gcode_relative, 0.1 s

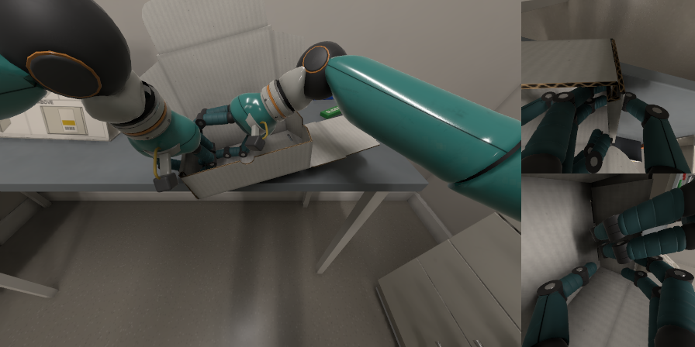R 480 101 807, 6 80 -59, -14 60 79, 43, tips 0 -25 145, 12 43 146, -12 27 146. L 444 125 785, 43 -6 -90, -14 98 -13, 5, tips 0 15 146, 12 -9 146, -12 -7 145. Base. Head 0 45. Camera 187 -1 1019, 71 0 -70, 0 -100 0

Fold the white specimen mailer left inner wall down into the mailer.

T1 G91 G1 X0.3 Y0.0 Z-0.7 A0.0 B0.0 C0.0 S7.5
T1 M100 (thumb) 0.0 3.9 -2.5
T1 M100 (index) 0.0 -3.2 -0.7
T1 M100 (middle) 0.0 -3.1 -1.4
T2 G91 G1 X0.0 Y0.0 Z0.0 A0.0 B0.0 C0.0 S0.0
